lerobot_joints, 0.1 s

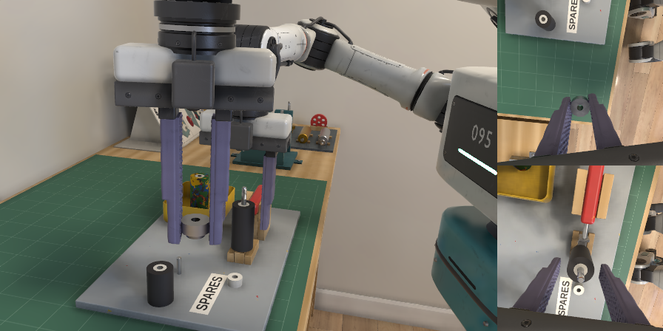R joints 111 31 -97 100 -72 90 -9, 439 -111 89, 0 0 -100, -97 23 0, 60. L joints 130 27 -112 80 -55 94 139, 487 155 199, 0 0 -100, -100 -2 0, 26. Torso joints 221. Camera 450 552 393, -3 -95 -31, -100 1 4
{"right_j1.pos": 110.5, "right_j2.pos": 30.7, "right_j3.pos": -97.3, "right_j4.pos": 99.9, "right_j5.pos": -72.0, "right_j6.pos": 90.2, "right_j7.pos": -8.6, "right_grip.pos": 47, "left_j1.pos": 129.9, "left_j2.pos": 26.8, "left_j3.pos": -112.1, "left_j4.pos": 80.0, "left_j5.pos": -55.4, "left_j6.pos": 94.5, "left_j7.pos": 138.7, "left_grip.pos": 20, "t1.pos": 220.7}

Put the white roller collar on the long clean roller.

{"right_j1.pos": 109.8, "right_j2.pos": 25.0, "right_j3.pos": -96.8, "right_j4.pos": 95.8, "right_j5.pos": -71.9, "right_j6.pos": 89.9, "right_j7.pos": -7.0, "right_grip.pos": 47, "left_j1.pos": 129.9, "left_j2.pos": 26.8, "left_j3.pos": -112.1, "left_j4.pos": 80.0, "left_j5.pos": -55.4, "left_j6.pos": 94.5, "left_j7.pos": 138.7, "left_grip.pos": 13, "t1.pos": 220.7}
